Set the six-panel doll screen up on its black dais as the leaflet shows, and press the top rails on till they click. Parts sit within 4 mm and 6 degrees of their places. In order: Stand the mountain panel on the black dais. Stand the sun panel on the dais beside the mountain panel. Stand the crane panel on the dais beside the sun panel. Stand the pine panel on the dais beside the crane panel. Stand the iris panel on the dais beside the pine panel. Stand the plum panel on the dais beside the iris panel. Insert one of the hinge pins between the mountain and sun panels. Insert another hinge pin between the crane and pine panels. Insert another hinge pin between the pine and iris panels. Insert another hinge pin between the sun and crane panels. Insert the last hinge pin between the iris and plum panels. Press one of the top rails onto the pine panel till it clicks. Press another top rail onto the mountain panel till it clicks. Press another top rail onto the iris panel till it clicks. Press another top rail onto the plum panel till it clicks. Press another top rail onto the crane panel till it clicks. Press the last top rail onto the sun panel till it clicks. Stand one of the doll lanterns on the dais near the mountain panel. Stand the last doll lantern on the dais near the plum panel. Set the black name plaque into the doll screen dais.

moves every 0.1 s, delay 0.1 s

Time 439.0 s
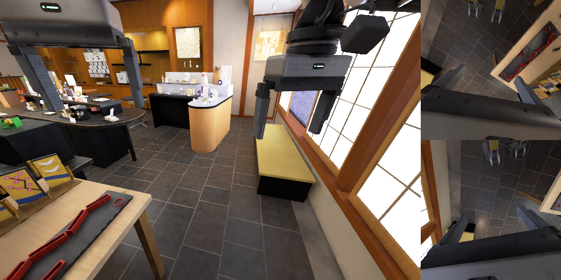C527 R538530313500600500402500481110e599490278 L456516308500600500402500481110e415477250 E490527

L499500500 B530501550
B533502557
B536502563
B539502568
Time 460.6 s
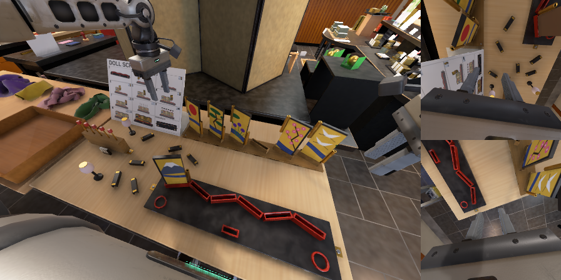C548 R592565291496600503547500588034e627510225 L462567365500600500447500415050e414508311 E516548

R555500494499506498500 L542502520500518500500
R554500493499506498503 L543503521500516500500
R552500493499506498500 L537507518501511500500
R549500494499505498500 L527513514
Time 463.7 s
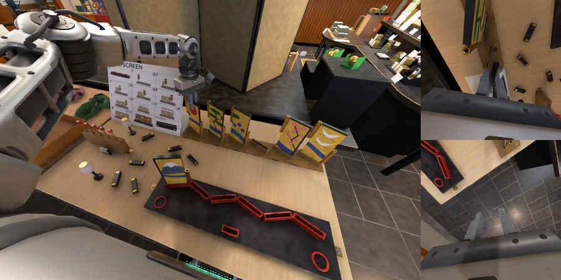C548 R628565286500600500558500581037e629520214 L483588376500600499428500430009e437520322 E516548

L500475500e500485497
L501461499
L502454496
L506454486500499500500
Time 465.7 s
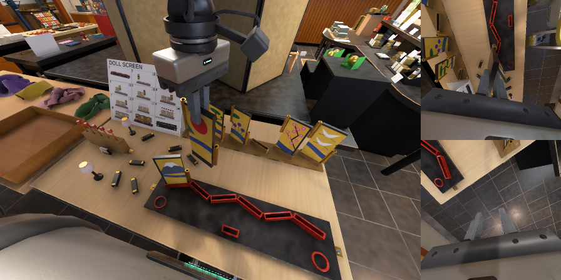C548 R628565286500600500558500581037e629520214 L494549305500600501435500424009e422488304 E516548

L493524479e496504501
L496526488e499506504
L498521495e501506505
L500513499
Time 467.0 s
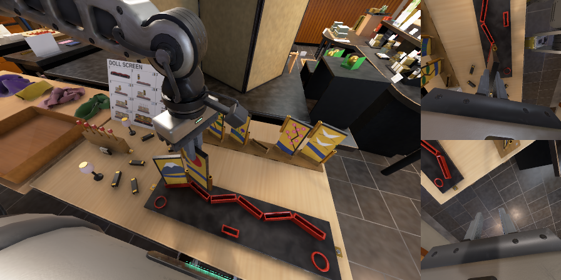C548 R628565286500600500558500581037e629520214 L492572300501600500436500423009e423496309 E516548

L498524501e505507506
L499518500e504505504
L500514500e504505504
L500512500e503505504
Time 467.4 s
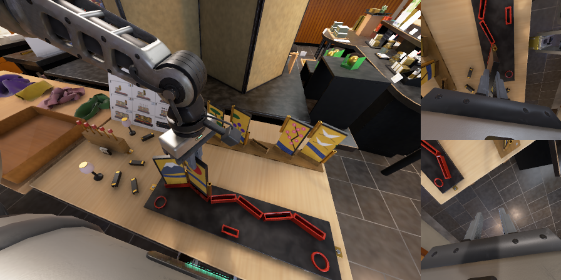C548 R628565286500600500558500581037e629520214 L491579300501600500436500423009e424498311 E516548

L500512500e503505504
L500514500e504506504
L500514500e504506504
L500508500e503504503
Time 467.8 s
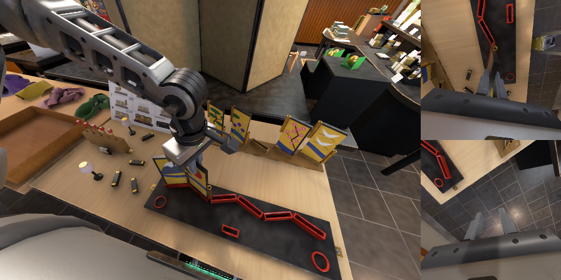C548 R628565286500600500558500581037e629520214 L491585300501600500436500423009e426500313 E516548

Le501501501
hold
L500500500
L500500500499500500515
hold
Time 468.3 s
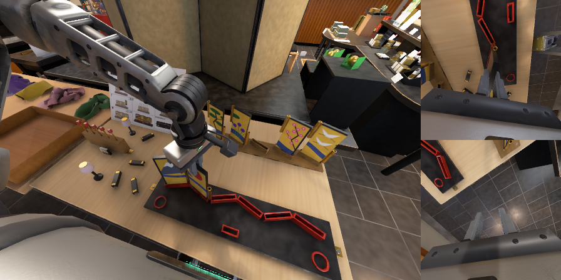C548 R628565286500600500558500581037e629520214 L491587300501600500436500423015e427501314 E516548

L500500500500500500500
hold
L500498500
L500489500
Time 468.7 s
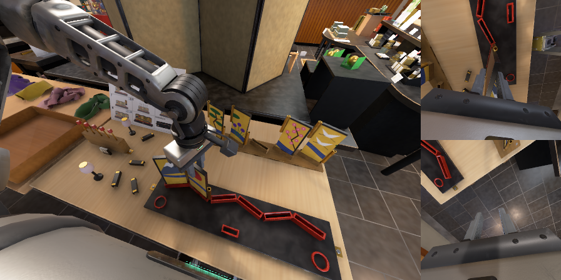C548 R628565286500600500558500581037e629520214 L491587300501600499436500423024e427501314 E516548

L500478501
L497470502500498500500
L492467505500496500500
L481472512500493500500e471493483
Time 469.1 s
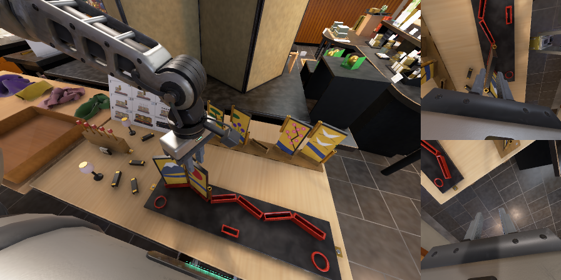C548 R628565286500600500558500581037e629520214 L490576300501600500437500422024e421497310 E516548

R499500501 L469480520500490500503e462502480
R496500508500501500500 L461489526500488500500e458512479
R492501517 L457495528500487501500e459517478
R486502529500503500500 L456497528500486501500e463519478
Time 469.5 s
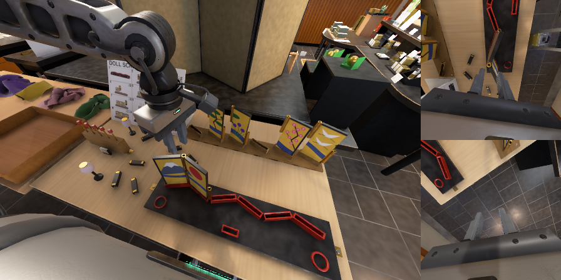C547 R627565289500600500559500581037e628518218 L476569310501600500450500413027e403501300 E516548

R481502539500505500500 L457498528500486501503e466520478
R478502545500505500500 L457498529500486501500
R477503547500505500500 L456498529500485501500e476526482
R477502547500506500500 L456498529500485501500
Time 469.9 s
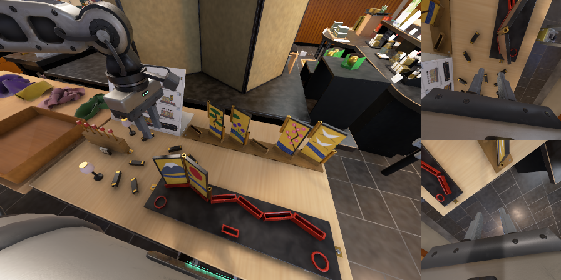C548 R619566305500600500564500577037e624510236 L457568322501600499470500405030e390511291 E516548

R477502547500506500500 L456498529500486501504
R477502548501505500500 L457497529500486501500
R478504546501505500500 L457497528501486501500
R482508538 L458498528501487501500
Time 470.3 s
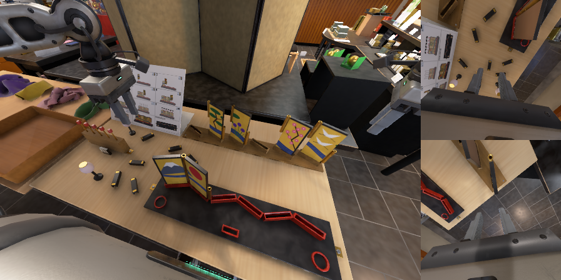C548 R609567326500600500571500571037e615508257 L438566334501600499491499400034e384518285 E516548

R487512527 L461498526500489501500
R493515515 L470498519500492501500
R498516505 L481498513501495500500
R501512500 L490499507
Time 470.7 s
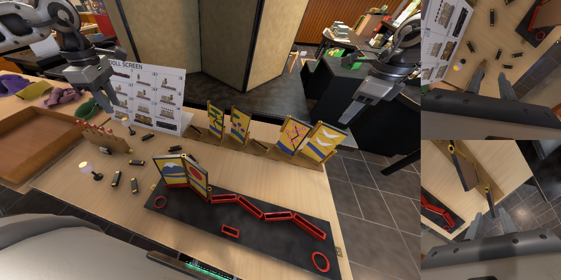C548 R604573336500600500572500570037e610511265 L423566343500600499506499400034e384520284 E516548

R501506499 L496500503500499501500
L499500501
hold
R500500500
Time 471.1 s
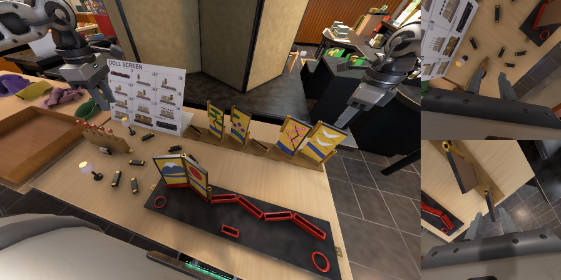C548 R604575336500600500572500570037e610512265 L421565345500600499508499400034e384520285 E516548

hold
R500501500
R500508499
R501515499
R501517499
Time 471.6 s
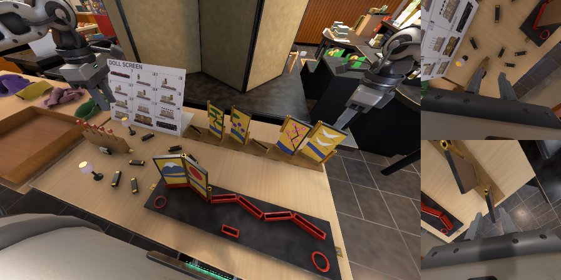C548 R604579336500600500572500570037e611513265 L422565345500600499507499400034e384520285 E516548

R500516499
R500515500e499502502
R500514500e499502502
R500513500
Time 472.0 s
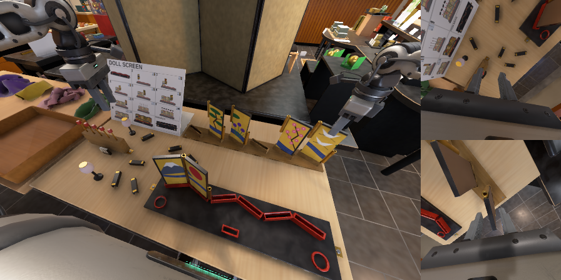C548 R604585336500600500572500570037e611515265 L422565345500600499507499400034e384520285 E516548

R500512500
R500507500
R500502500
hold
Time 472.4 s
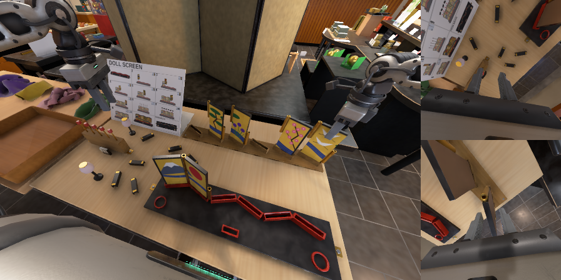C548 R604589336500600500572500570037e611517266 L422566345500600499507499400034e384520285 E516548

R500500500500501499464
hold
R500500500500500500500
hold
hold
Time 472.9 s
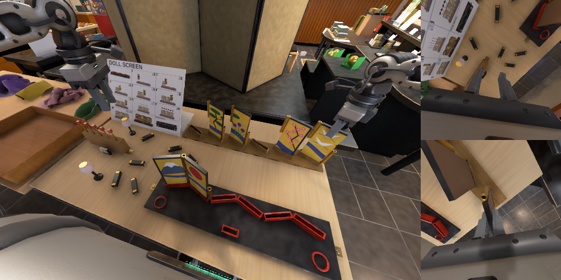C548 R604589336501600500572500569010e611517266 L422566345500600499507499400034e384520285 E516548

hold
R500488500
R500475500500499500500
R500461500500497500500
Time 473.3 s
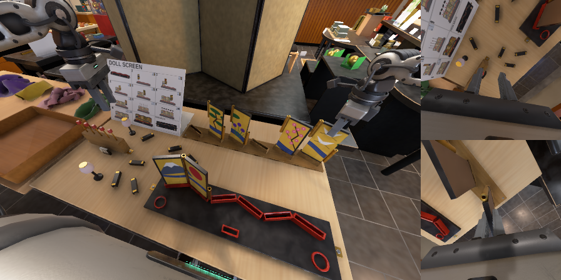C548 R604584336500600500572500570010e611515265 L422566345500600499507499400034e384520284 E516548

R500453500500495500500
R500447501500493500500
R499446500500491500500
R499446500500490500500
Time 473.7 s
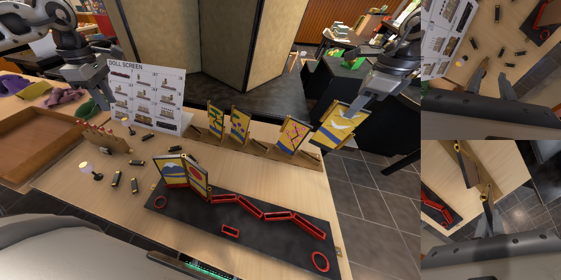C548 R604562336500600500564500577010e609507264 L422566345500600499507499400034e384520284 E516548

R497447500500490500500
R488452500500490500500e486479504
R477459501500489500500e484480505
R469473501500490500500e486486505
